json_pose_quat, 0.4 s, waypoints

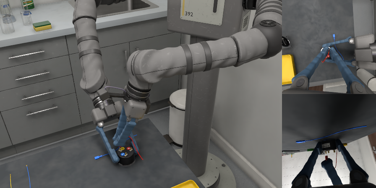R 690 15 21, 40 71 -57, -87 49 0, 50. L 699 5 78, 23 -26 -94, -74 -67 1, 3. Camera 1185 401 647, -70 -45 -55, -53 85 -3
{"right": {"position": [0.690, 0.015, 0.021], "rotation": [0.398, -0.450, 0.765, 0.232], "gripper": 0.050}, "left": {"position": [0.699, 0.005, 0.078], "rotation": [0.073, 0.901, -0.397, 0.159], "gripper": 0.003}}

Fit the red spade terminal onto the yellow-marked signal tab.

{"right": {"position": [0.687, 0.015, 0.005], "rotation": [0.389, -0.453, 0.768, 0.230], "gripper": 0.040}, "left": {"position": [0.700, 0.006, 0.075], "rotation": [0.074, 0.901, -0.397, 0.158], "gripper": 0.000}}
